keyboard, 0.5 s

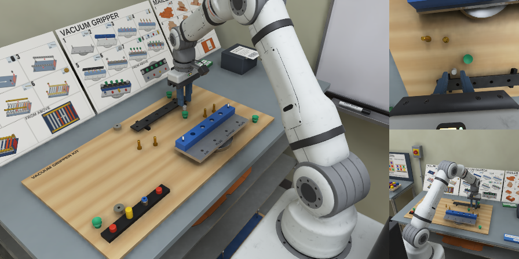R -31 628 1003, 0 100 0, -64 0 -77, 28. Base. Camera 680, 0 60 80, 100 -1 0

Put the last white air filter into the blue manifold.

> f16 w1
